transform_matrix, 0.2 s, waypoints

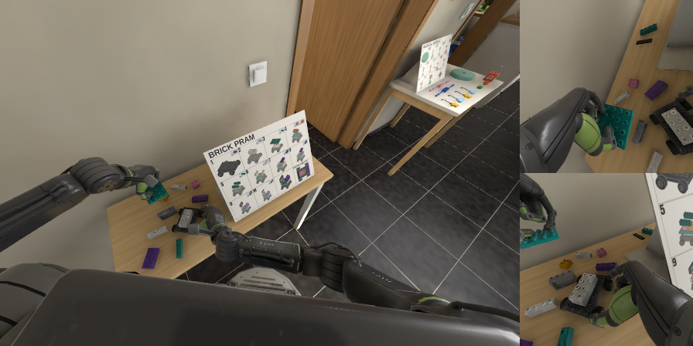R 310 265 792, -1 73 -68, 100 1 0, 52, tips 18 1 124, 16 92 126, 6 44 68, -10 41 60, -22 41 54. L 359 412 904, -11 11 -99, -99 -8 10, 16, tips 17 -25 107, 17 -67 108, 6 -45 63, -10 -43 56, -22 -42 51. Base. Camera 94 11 1423, 59 6 -81, 11 -99 0
right matrix: -0.005 1.000 -0.009 0.310 0.684 0.009 0.729 0.265 0.729 -0.002 -0.684 0.792; gripper: 0.052; thumb: 0.018 0.001 0.124; index: 0.016 0.092 0.126; middle: 0.006 0.044 0.068; ring: -0.010 0.041 0.060; little: -0.022 0.041 0.054
left matrix: 0.066 -0.992 -0.109 0.359 -0.991 -0.078 0.113 0.412 -0.120 0.101 -0.988 0.904; gripper: 0.016; thumb: 0.017 -0.025 0.107; index: 0.017 -0.067 0.108; middle: 0.006 -0.045 0.063; ring: -0.010 -0.043 0.056; little: -0.022 -0.042 0.051
base: 0.000 0.000 0.000

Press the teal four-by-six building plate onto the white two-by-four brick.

right matrix: -0.003 1.000 -0.008 0.310 0.692 0.008 0.722 0.264 0.722 -0.004 -0.692 0.787; gripper: 0.037; thumb: 0.014 0.008 0.125; index: 0.015 0.085 0.126
left matrix: -0.083 -0.991 -0.108 0.342 -0.991 0.072 0.109 0.392 -0.100 0.116 -0.988 0.930; gripper: 0.001; thumb: 0.017 -0.030 0.105; index: 0.018 -0.062 0.106; ring: -0.010 -0.044 0.055; little: -0.021 -0.041 0.051
